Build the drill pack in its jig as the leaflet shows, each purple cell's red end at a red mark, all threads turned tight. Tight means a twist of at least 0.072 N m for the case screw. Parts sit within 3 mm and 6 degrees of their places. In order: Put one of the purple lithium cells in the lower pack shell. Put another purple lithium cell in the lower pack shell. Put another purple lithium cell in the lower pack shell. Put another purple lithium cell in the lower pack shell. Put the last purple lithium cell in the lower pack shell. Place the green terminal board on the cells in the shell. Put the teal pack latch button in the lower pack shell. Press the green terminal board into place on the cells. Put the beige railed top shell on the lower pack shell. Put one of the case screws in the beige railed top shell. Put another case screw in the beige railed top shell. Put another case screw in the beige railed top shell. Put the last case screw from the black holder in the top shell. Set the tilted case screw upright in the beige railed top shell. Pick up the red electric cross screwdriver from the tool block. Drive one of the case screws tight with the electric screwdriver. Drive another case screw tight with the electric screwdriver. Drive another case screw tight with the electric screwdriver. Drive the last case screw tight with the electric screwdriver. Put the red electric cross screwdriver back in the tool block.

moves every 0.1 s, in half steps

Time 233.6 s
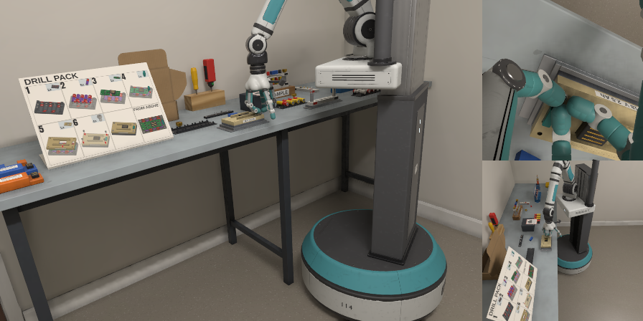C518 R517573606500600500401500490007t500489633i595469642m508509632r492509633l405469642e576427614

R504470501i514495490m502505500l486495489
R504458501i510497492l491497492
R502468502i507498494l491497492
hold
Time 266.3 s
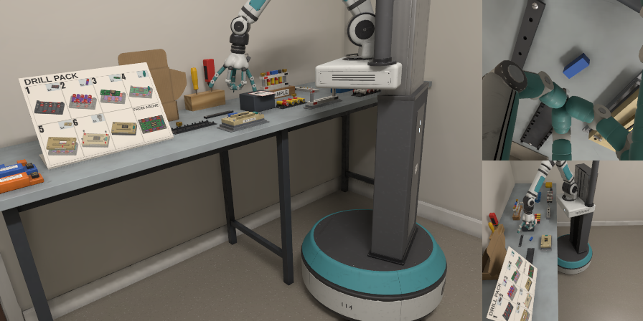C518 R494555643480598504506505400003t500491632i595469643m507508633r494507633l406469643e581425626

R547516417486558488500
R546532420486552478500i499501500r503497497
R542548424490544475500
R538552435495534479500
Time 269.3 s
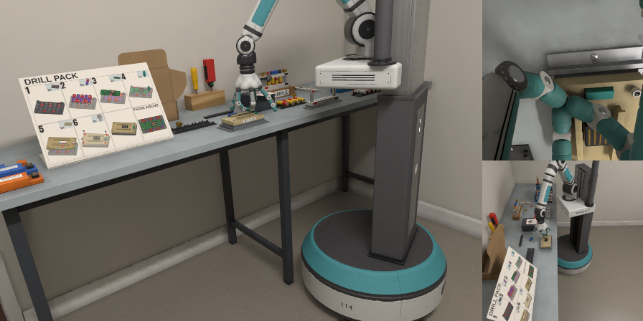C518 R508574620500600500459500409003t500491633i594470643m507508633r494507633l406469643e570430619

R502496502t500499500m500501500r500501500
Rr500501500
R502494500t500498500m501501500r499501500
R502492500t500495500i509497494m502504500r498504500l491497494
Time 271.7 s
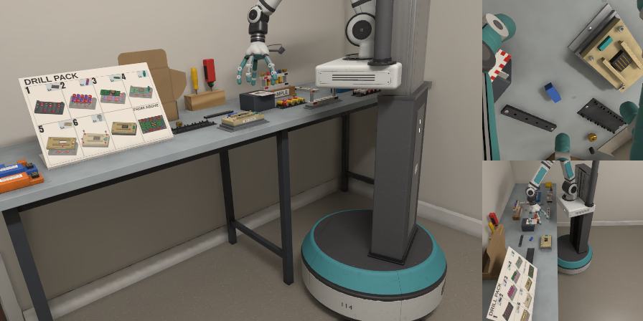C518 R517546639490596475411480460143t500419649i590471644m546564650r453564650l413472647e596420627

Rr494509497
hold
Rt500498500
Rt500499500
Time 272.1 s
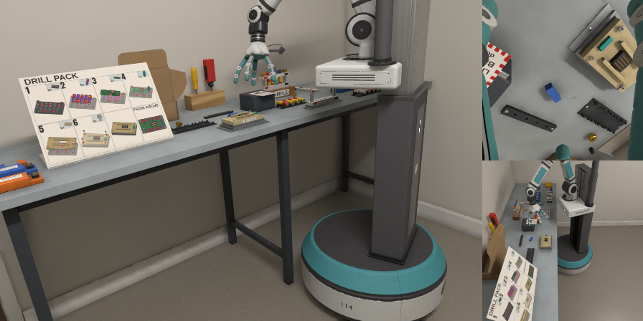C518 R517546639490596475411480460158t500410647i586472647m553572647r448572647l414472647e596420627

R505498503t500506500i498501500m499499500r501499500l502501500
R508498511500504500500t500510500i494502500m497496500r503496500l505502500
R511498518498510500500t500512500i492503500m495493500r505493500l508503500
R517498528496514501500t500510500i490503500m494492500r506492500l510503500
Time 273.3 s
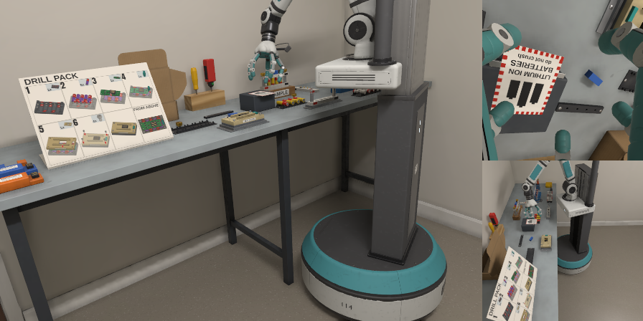C518 R526546657479592467403478498107t500434646i556482647m535548647r465548647l445482646e599420633

R522498539488526502500t500508500i489503500m493490500r507490500l511504500
R522500537488526502500t500508500i489504500m493490500r507490500l511504500
R522500537490524502500t500509500i488504500m493490500r507490500l511504500
R522500539490524502500t500510500i489504500m493491500r506491500l510503500
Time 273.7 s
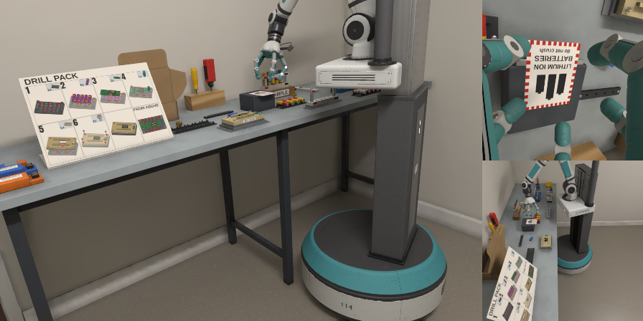C518 R530546666472589463405477519082t500445646i544486647m527537647r473537647l457486647e600420637

R522504537490526504500t500511500i495502500m497496500r503496500l505501500
R522508535490526504500t500511500i495501500m497496500r502497500l503501500
R522514533490524502500t500511500
R520520533490522500500t500502500i493502499m496494499r504494499l506502499
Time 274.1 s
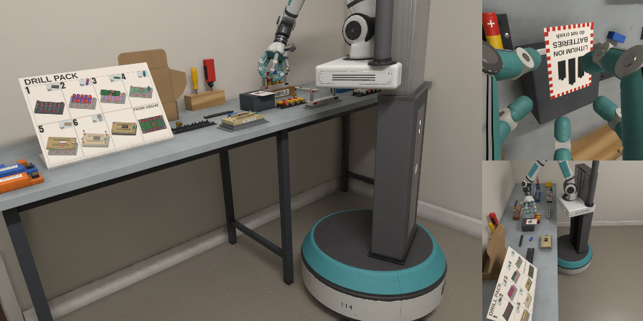C518 R534548674463585463411478539064t500458646i537488647m523532647r477532647l463488646e600421642

R517524532492522499500t500500501i499500500m500499500r501499500l501500500
R515528528494520499500t500502500
R516528526494520499500i499501499m499499499r501499499l502500499
R516526526494518499500t500507498i493503498m496494498r504494498l507502498
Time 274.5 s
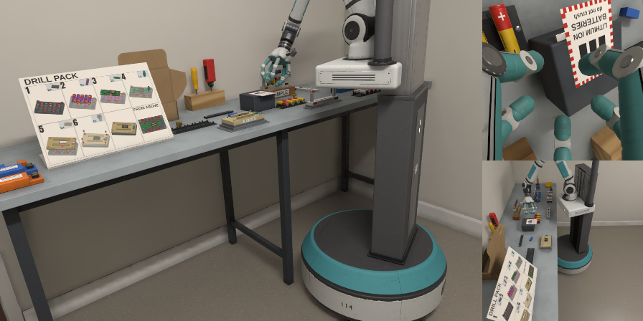C518 R537554681457583464418482554060t500460647i535488647m522530647r478530646l465488646e599424649

R516526526494518499500t500502500i501500500m500501500r499501500l499500500
R517528528496516499500
R516526526498514498500
R508514513498508500500
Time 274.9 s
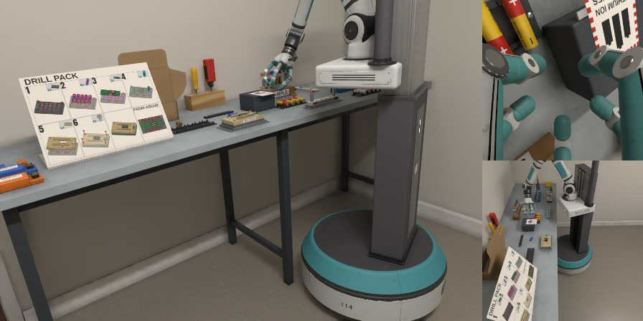C518 R540561687454582466425485565058t500462647i535489646m521530646r478530646l465489646e598427656

hold
hold
hold
R502498500
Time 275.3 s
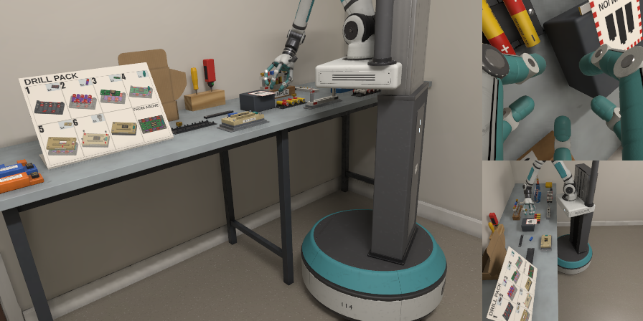C518 R540561687453582466426485565060t500462647i536489646m522530646r478531646l464488646e598427656

R502502500
R502516498
R499530496
R497536496
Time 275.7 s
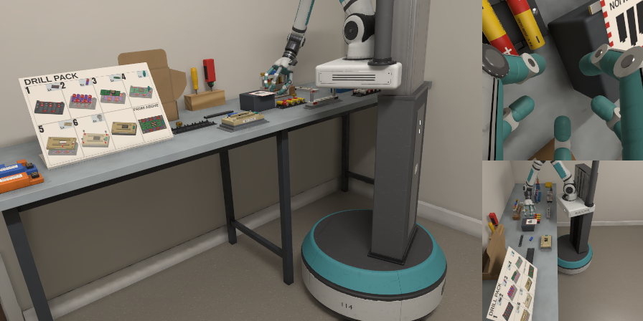C518 R540566687454582466426485565060t500462647i536489646m522531646r478531646l464488646e597429659

R495534495
R493518493
R491504491
R489498492
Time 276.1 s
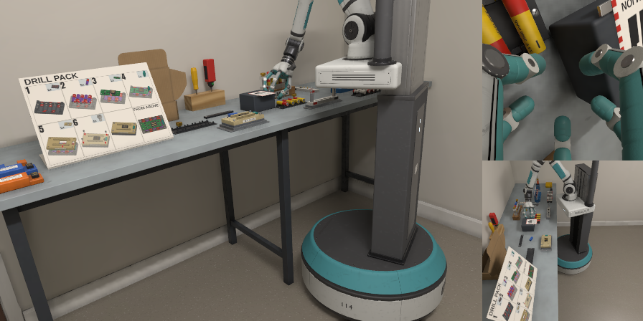C518 R538570685454582466426485565060t500462647i536488646m522531646r478531646l464488646e594431661

R487498492
R487498492
R485500492i504502501
R482502491i506502502m504502501
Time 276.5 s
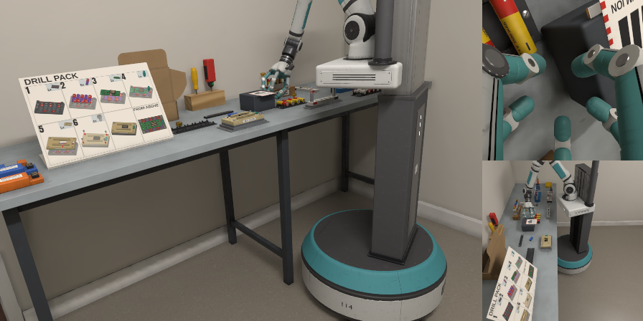C518 R536569685453581466426485565056t500462647i529485644m517528645r478531646l464488646e593431661

R480504489i508502503m506504502
R476504488i511503504m509505503
R475506486i513504505m511507504
R480506487i516505505m513509505
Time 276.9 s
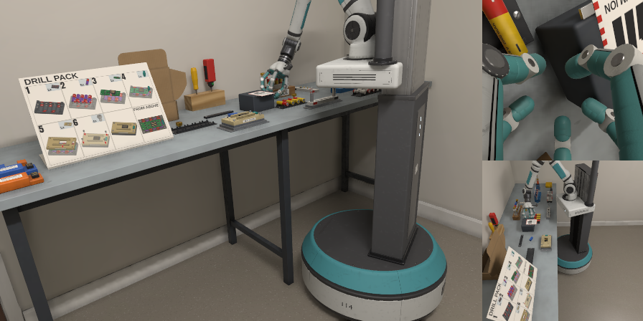C518 R534569684453581465426485565054t500462647i526483643m514526643r478531646l464488646e592431660

Ri519506506m516510505
Ri521507506m517511505
Ri523507506m518512505
Ri524507505m519512505
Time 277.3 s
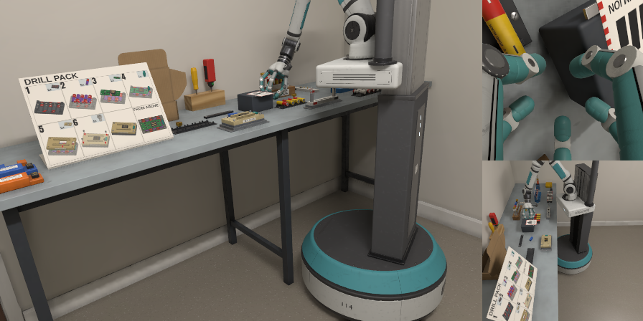C518 R533569684453581465426485565057t500462647i529485645m517528645r478531646l464488646e591431660

Ri524507505m519512504
Ri525507504m519511503
Ri525508504m518511503
R486502490i524507503
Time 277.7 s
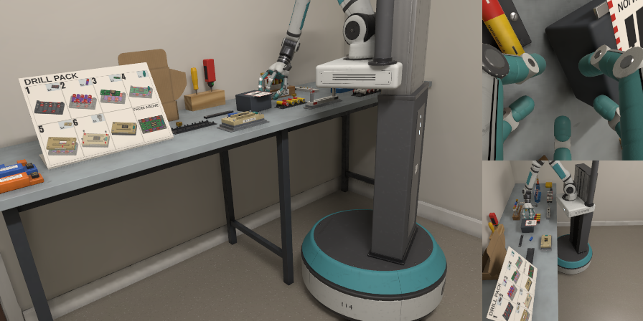C518 R533569684453581465426485565062t500462647i536489647m525532647r478531646l464488646e591432660

R482502489
R478502487i521505502
R475502486i521504502m511507501
R480498489i518503501m506503500
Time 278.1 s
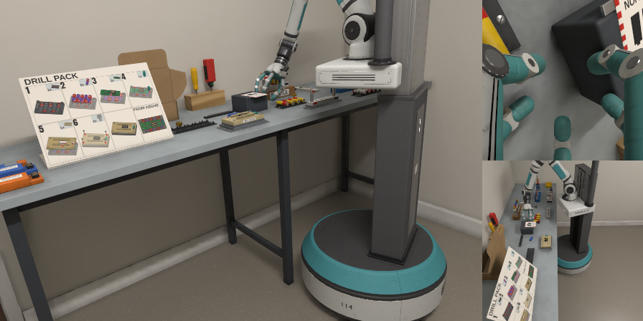C518 R530570682454582466426485565066t500462647i541492648m531536649r478531646l464488646e590432660

R484496490i515503501m503501500
R487498492i514503501m501500500
R491498493i513502501m500499500
Ri512502501m498498499
Ri511501501m497497499
Ri510501501m496497499
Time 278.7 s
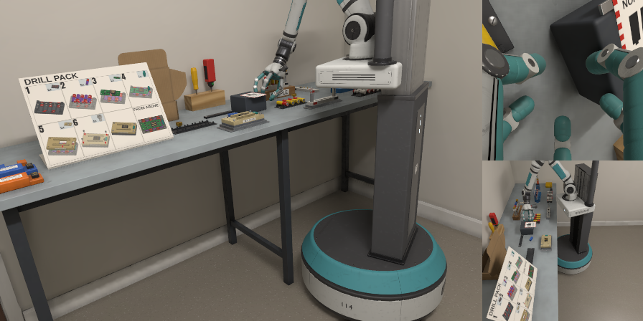C518 R528570681453582466426485565065t500462647i541491648m530534648r478531646l464488646e589432659

R500498498i510500501m494497499
R509496505i509500501m494498499
R516494510i508500501
R520494511i504500500
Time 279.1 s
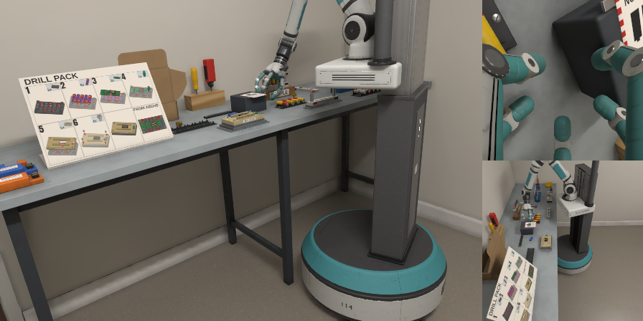C518 R530569683453582466426485565061t500462647i547491648m524531647r478531646l464488646e590432660

R520484511i492498499
R518466509i489497498
R513450506i489498498
R509444505i494499499
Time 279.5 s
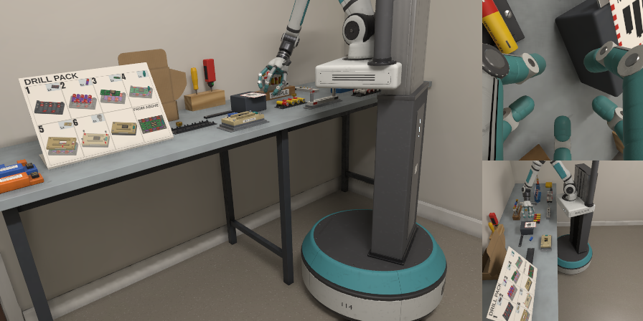C518 R533562685453582466426485565060t500462647i539488647m523531647r478531646l464488646e594428656

R507458503
R504482501
hold
R500498500
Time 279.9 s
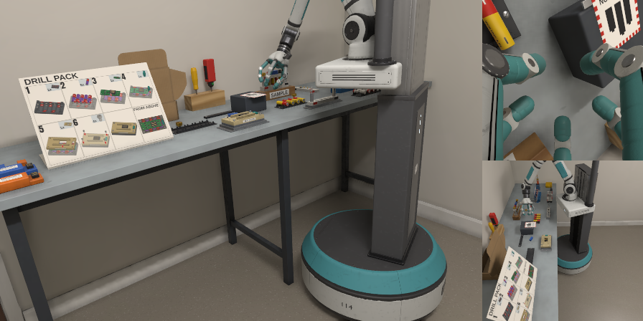C518 R534557685454582466426485565060t500462647i537488647m523531647r478531646l464488646e597426653

hold
Rt500496501i505498502m501502501r498503501l494498502
Rt500485504i521493504m508511503r492511503l475492505
Rt500468504i548484499m519527504r482525504l451484499
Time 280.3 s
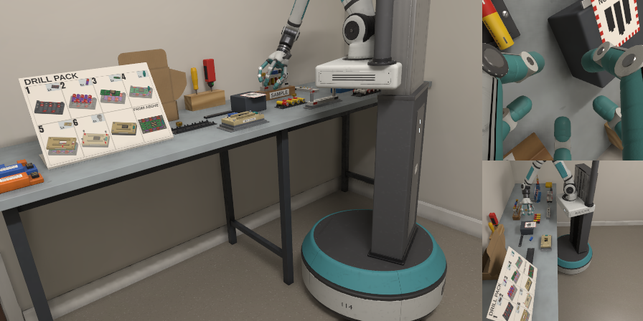C518 R533557685454582466426485565068t500458648i542486649m524534648r476534647l458486649e597426653

Rt500460501i560480489m521529502r477532502l440480489
Rt500464496i556482480m521529498r479528498l451484484
Rt500477496m515520496r487518497l471490486
Rt500489497i517495488m509512496r492512496l487496491
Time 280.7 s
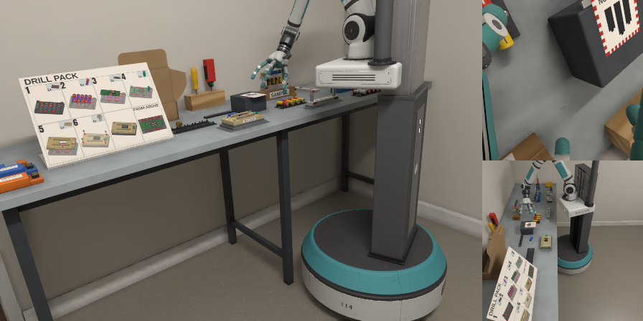C518 R533557685454582466426485565150t500415648i606465635m548567649r452566649l398467638e597426653

Ri507498494m504506498r495507498l489497491
hold
Rt500499499r499501499l494498495
R499494496500498500500t500508500m498497500r502497500
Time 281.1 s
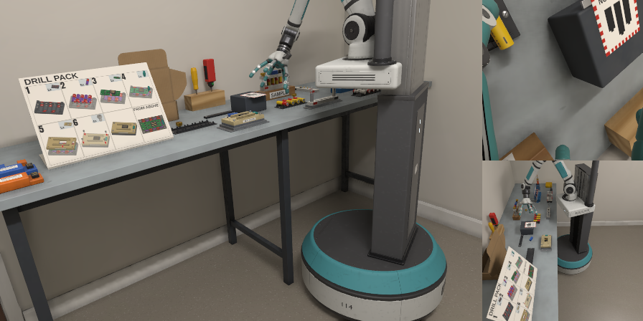C518 R533557685454582466426485565158t500411647i612464630m553573647r447573647l388464630e597426653

R496484490500496502500t500511500m496494500r505494500
R491472483502492502500t500512500m494492500r506492500
R488464476503488504500t500509499m494492499r506491499
R485458472503486504500t500506499m494492499r506491499
